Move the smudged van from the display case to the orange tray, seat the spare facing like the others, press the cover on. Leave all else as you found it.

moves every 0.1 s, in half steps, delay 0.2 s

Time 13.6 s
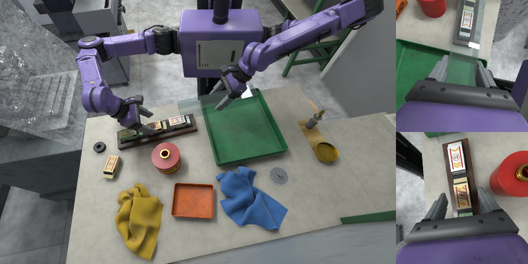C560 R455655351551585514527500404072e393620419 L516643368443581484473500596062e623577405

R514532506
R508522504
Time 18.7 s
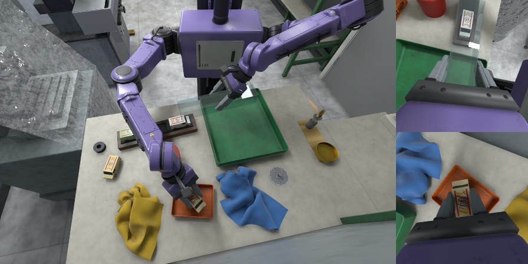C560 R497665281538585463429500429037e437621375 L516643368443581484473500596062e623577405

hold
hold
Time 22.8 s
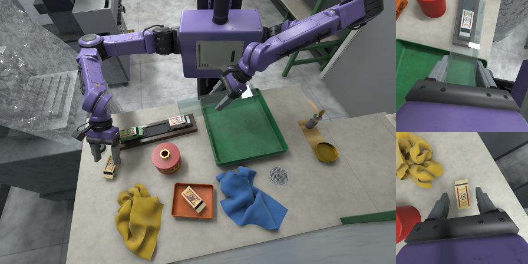C560 R417659313492581442401500513062e392622424 L516643368443581484473500596062e623577405

R500540486500502500500
R500540486
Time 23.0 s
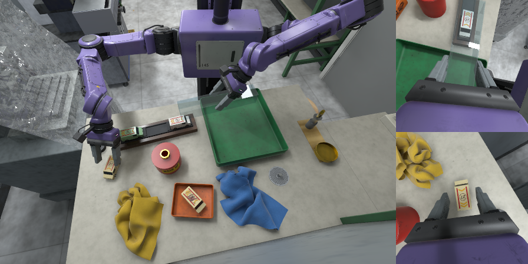C560 R417661312492581442401500513062e392622423 L516643368443581484473500596062e623577405

R500532488
R500524492
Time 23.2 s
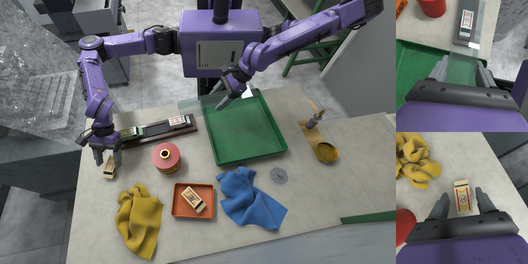C560 R417664311492581442401500514062e392622422 L516643368443581484473500596062e623577405

hold
R500506498
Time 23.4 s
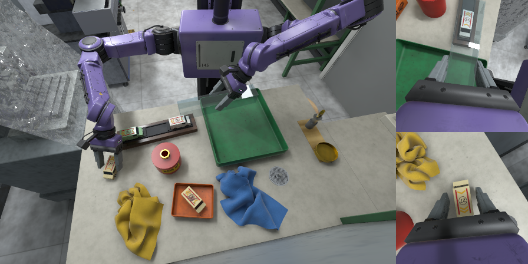C560 R417667310492581442401500515062e392622421 L516643368443581484473500596062e623577405

hold
hold
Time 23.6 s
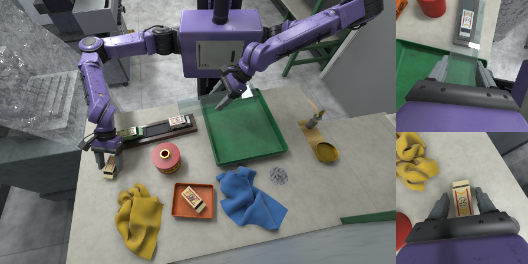C560 R417668310492581442401500514062e392623421 L516643368443581484473500596062e623577405

hold
R502500500500500500460
R502500500500500500460
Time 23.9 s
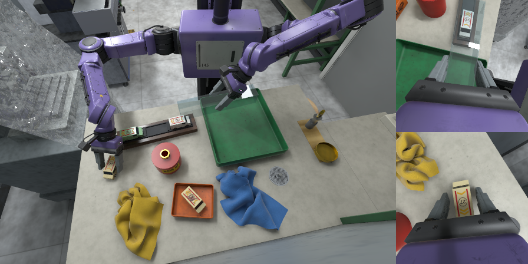C560 R417669310492581442401500514062e392623420 L516643368443581484473500596062e623577405

R500500500500500500460
R500504502502500500463
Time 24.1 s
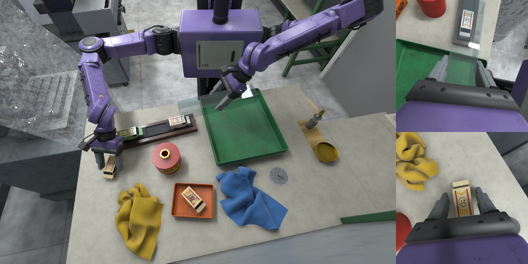C560 R417669309492581442401500514048e392623420 L516643368443581484473500596062e623577405

R500500500
R500488500
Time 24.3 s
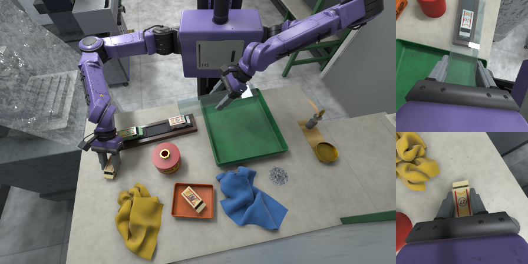C560 R417668310491581441401500514037e392622420 L516643368443580484473500596062e623577405

R500470500500500500500
R500440500
R500418502
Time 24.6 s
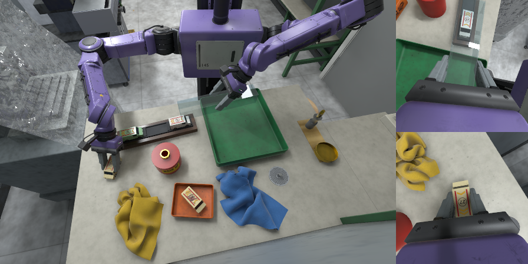C560 R417668310492581442401500514037e393622420 L516643368443581484473500596062e623577405

R502410504500498500500
R506418504500492500500
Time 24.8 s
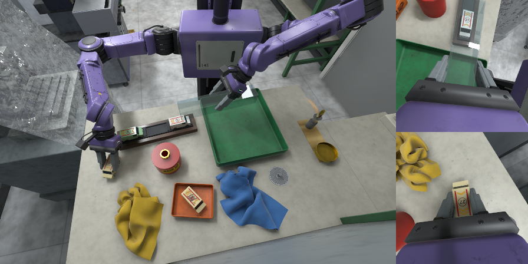C560 R417664309492581442401500514037e393622420 L516643368443581484473500596062e623577405

R512442510500484500500
R520466515500474500500
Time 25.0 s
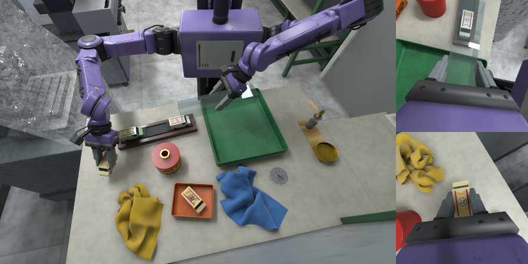C560 R417656310492581442401500514037e393620420 L516643368443581484473500596062e623577405

R529486523500464500500
R533494527500458500500
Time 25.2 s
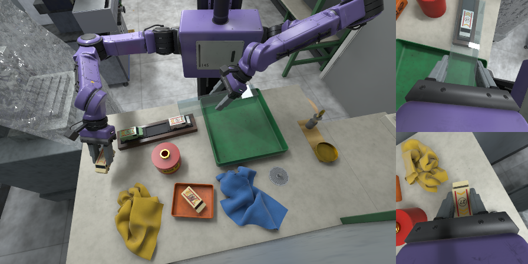C560 R418650310494581441401500510037e393619420 L516643368443581484473500596062e623577405

R537498531500454500500
R537500533500452500500
